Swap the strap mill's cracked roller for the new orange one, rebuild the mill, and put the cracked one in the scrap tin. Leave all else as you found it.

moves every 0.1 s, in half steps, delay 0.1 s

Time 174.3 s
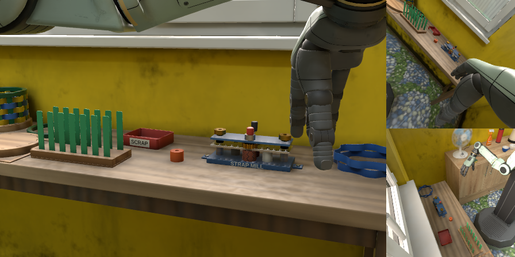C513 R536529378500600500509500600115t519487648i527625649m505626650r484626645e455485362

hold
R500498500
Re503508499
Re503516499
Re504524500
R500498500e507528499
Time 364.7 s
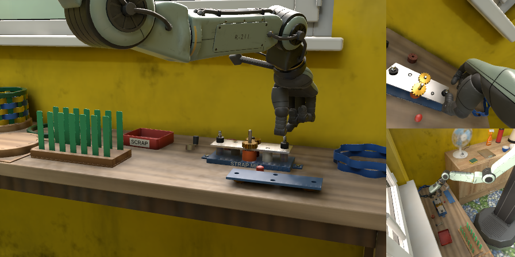C513 R552554481500600500551500586016t522532629i523581631m508552589r487548580e472490401

hold
Rt501497505i500505506m499500505
Rt501485515i501518516m498506526
Rt499470519i504533518m498533551
Rt498465513i506534510m501560550
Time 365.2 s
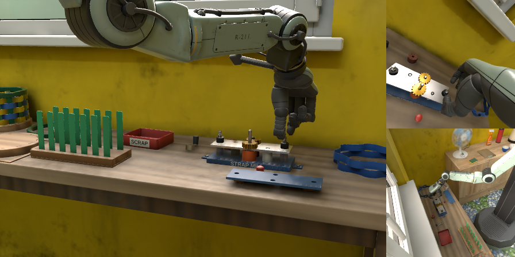C513 R552554481500600500551500586047t523516644i524603648m507560620r487548580e472490401

Rt499473504i503518503m502563530
Rt498487499i504509499m501537507
Rt498494498m501518500
hold
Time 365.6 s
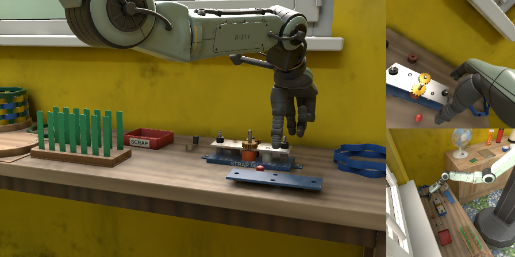C513 R552554481500600500551500586114t520489648i530624650m508622649r487548580e472490401

hold
Rt500499500
hold
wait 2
R499496497t500503501i501500500m500499500
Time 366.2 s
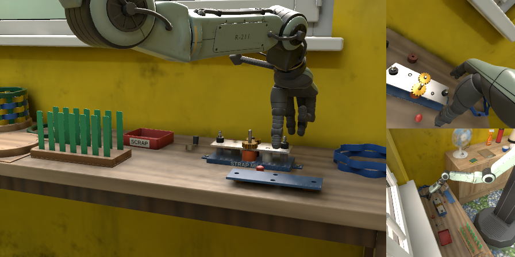C513 R552554481500600500551500586115t519487647i530624650m508626650r487548580e472490401

R496478486500498500500t500509501i501497500m500495500
R494460469501494498500t500512501i500493500m500492500
R486464436501492498500t500512500i500492499m500490500
R482478407500492500500t500510500i500492499m500490500
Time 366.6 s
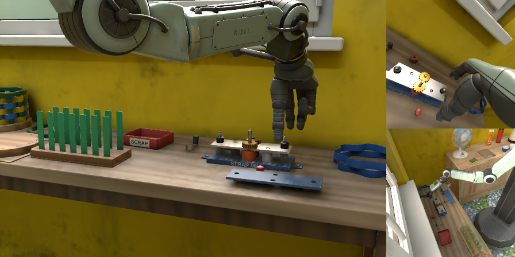C513 R550548473501600501548499588098t520500649i531615650m508618649r487548580e468494396

R479496394502490501500t500510500i500492499m500490500
R480512397502490501500i500491500m500490500
R481538415499492502500t500507500i500490500m500489500
R486556436499492502500t500505500i500494500m500495500
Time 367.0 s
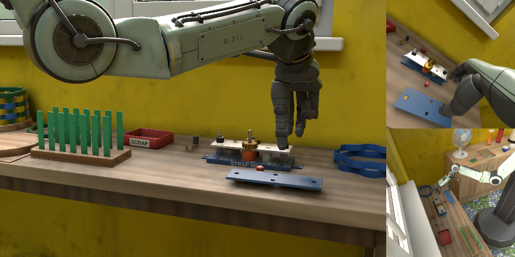C513 R546550452501600502542498591075t520510649i531604650m508604649r487548580e460501384

R493556462500490500500i500495500m500495500
R499542486500490500500t500508500i500496500m500496500r500500499
R500526496500494500500t499500500i500499500m500499500r500500501
R500514500500496500500t500499500i500499500m500499500r500500501
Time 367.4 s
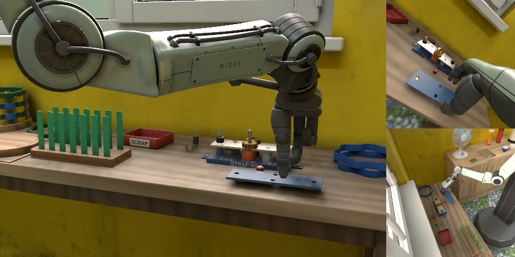C513 R545560447501600503536497593064t519516649i531599650m508599650r487548579e459501382

R498508499t500497500
R500502500
Rr500500499
hold
R500502500
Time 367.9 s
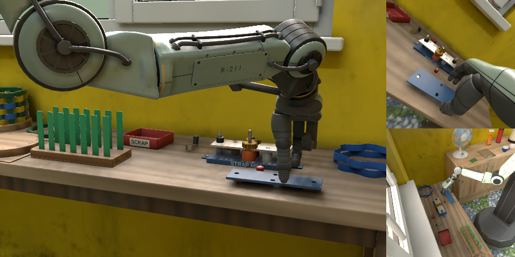C513 R545561447501600503535497594066t519513649i531599650m508599650r487548580e460501382

R500514500
R500528500
R500526500
R500518500
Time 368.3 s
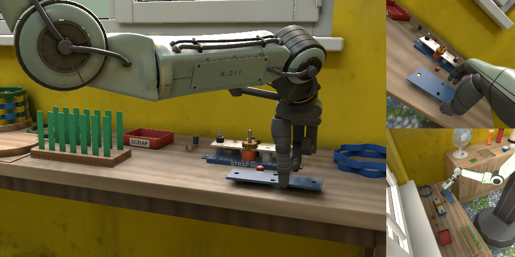C513 R545565447501600503534497594066t519513649i531599650m508599650r487548579e460501382

hold
hold
hold
hold
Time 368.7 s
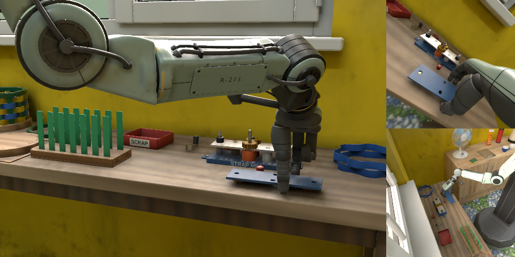C513 R545566447501600503535497594066t519513649i531599650m508599650r487548579e460501382

Rt500502500i500498500m500499500
Rt500505500i500495500m500495500
Ri500495500
Rt500505500i500495500m500495500
Rt500504500i500495500m500495500
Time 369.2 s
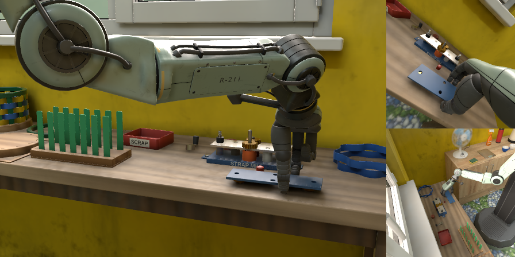C513 R545566447501600503535497594056t519518649i530593650m508594650r487548579e460501382

Rt500499500i500495500m500495500
Rt500499500i501500500m500501500
Rt501515498i500495499m500495499r500500499
Rt502530494i499489498m500488497r500500496
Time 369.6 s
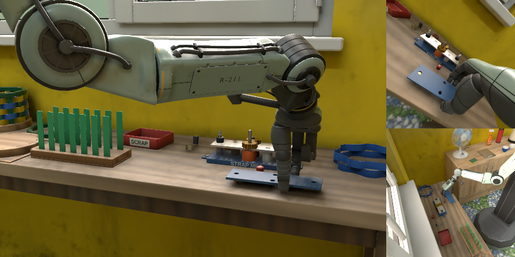C513 R545566447501600503535497594053t519519649i531591650m508591650r487548579e460501382

Rt503539490i498482497m499482495
Rt503536490i498482496r500500496
R500492500t503538490i498480496m499480494r500500497
R499482502r500500497
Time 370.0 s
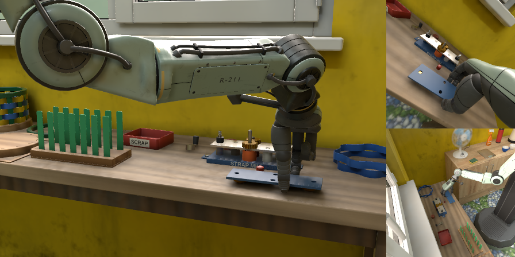C513 R545566447501600503535497594050t519522648i531590650m508590650r487549574e460501382

R497468510r500501497
R496454525
R493446548501498503500t504539489r500501497
R489446571
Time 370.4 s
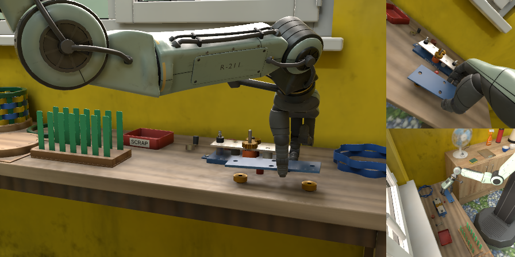C513 R544556453500600503534497594050t519521649i531590650m508590649r487550571e461501384

R488448582501500503500r500501497
R486452586
R486458587
R485466585501500503500r500501499
